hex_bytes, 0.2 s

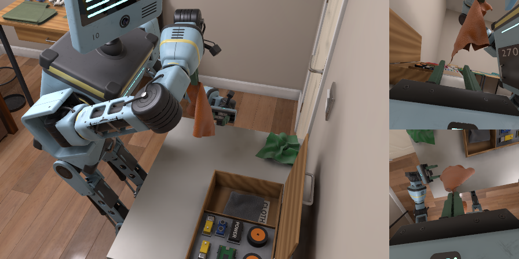R -12 687 960, 7 100 2, -28 4 -96, 2. L 71 940 1040, -26 -40 -88, -96 0 29, 44. Base. Camera 1096, -1 69 73, 100 2 0

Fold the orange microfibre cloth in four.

7F07ED7CA800800800FFF7DE7E084A7FC83F8029A2800800800
